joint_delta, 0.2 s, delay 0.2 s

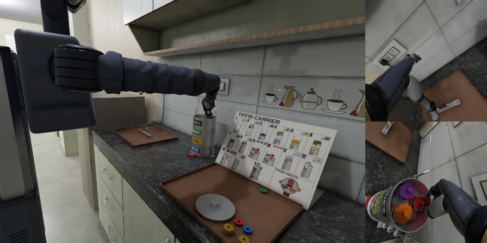R joints 86 11 -85 45 95 -52 -42, 740 -28 219, 24 -10 -97, 39 92 0, 11, tips 12 29 125, 16 64 126, 7 46 62, -10 43 56, -22 41 51. L joints 74 70 -61 107 63 -66 36, 590 356 317, 17 0 -98, -98 3 -17, 96, tips 15 37 106, 21 -130 107, 4 -131 108, -13 -131 105, -30 -124 84. Torso joints 795. Base. Camera -26 -742 426, 61 76 -23, 78 -62 4

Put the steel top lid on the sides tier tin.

R543498521498502450511502t502499500i499502499m500499506r500497508l500499504 Lt499500499i500500500m500500500r500500500l500500500 B500500500
